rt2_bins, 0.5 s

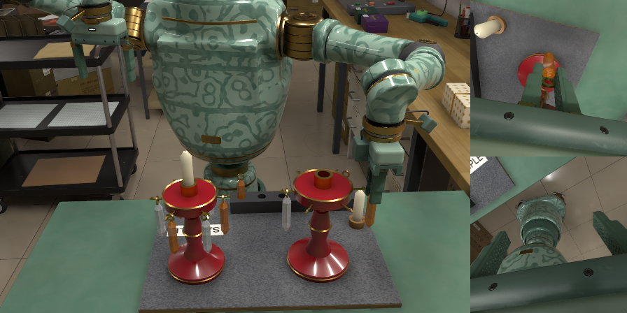R 383 -151 322, 0 0 -100, 0 -100 0, 110. L 503 447 176, 0 0 -100, 96 28 0, 16. Base. Camera 1252 421 670, -83 -26 -50, -29 96 -3

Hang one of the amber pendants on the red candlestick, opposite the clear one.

0 128 128 128 128 128 128 0 133 113 128 128 128 128 233 128 128 128
